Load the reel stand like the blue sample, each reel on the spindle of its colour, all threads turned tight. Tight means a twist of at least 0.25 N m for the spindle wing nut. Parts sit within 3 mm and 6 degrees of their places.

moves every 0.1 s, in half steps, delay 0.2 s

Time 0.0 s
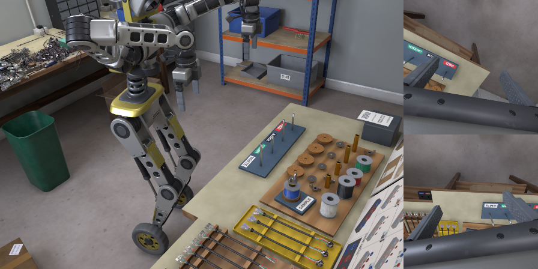C534 R479643519500600500535500594110e409575505 L538640607500600500534500594110e524596677

hold
B500500497
B500500489
B500500477
R499500498 L499500498 B500500466
B500500455
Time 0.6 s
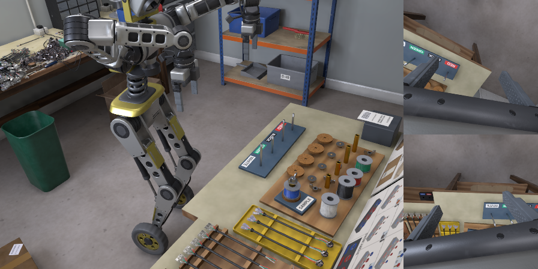C534 R476643518500600500537500593110e407575505 L538640604500600500536500593110e524596675

L499500498 B500500446
R497500500 B500500439
L500500497 B500500432
B500500427
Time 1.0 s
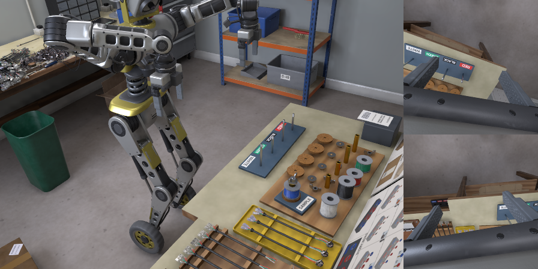C534 R461643511500600500550500587110e392575508 L534640588500600500549500587110e530596661

B500500424
B500500422
R500500500 B500500422
B500500424
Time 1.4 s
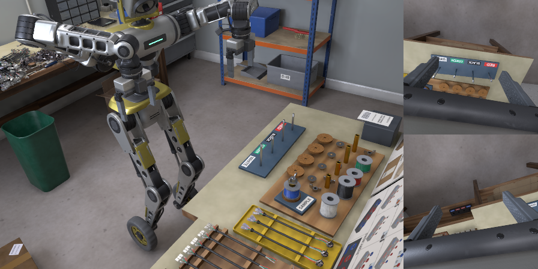C534 R435643505500600500568500574110e368575517 L524640563500600500567500574110e536596637

B500500428
B500500433
B500500440
B500500448
